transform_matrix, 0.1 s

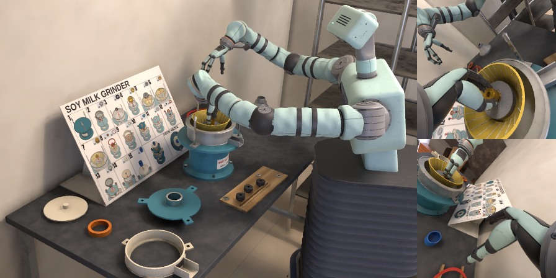R 632 -323 282, 12 12 -99, 70 70 17, 80, tips 13 -8 104, 18 84 106, 3 87 105. L 603 -23 204, 0 0 -100, 20 98 0, 20, tips 13 -23 105, 20 -55 105, 6 -55 105. Base. Camera 439 1610 978, 9 -88 -46, -99 -13 5
right matrix: -0.707 0.696 0.123 0.632 0.707 0.698 0.117 -0.323 -0.004 0.169 -0.986 0.282; gripper: 0.080; thumb: 0.013 -0.008 0.104; index: 0.018 0.084 0.106; middle: 0.003 0.087 0.105
left matrix: -0.981 0.196 -0.002 0.603 0.196 0.981 -0.003 -0.023 0.001 -0.004 -1.000 0.204; gripper: 0.020; thumb: 0.013 -0.023 0.105; index: 0.020 -0.055 0.105; middle: 0.006 -0.055 0.105
base: 0.000 0.000 0.000

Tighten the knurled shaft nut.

right matrix: -0.708 0.696 0.123 0.631 0.706 0.698 0.118 -0.323 -0.004 0.170 -0.985 0.282; index: 0.018 0.086 0.105
left matrix: -0.935 0.355 -0.004 0.601 0.355 0.935 -0.002 -0.025 0.003 -0.003 -1.000 0.205; gripper: 0.018; thumb: 0.013 -0.022 0.105; index: 0.020 -0.056 0.105; middle: 0.006 -0.056 0.105
base: 0.000 0.000 0.001
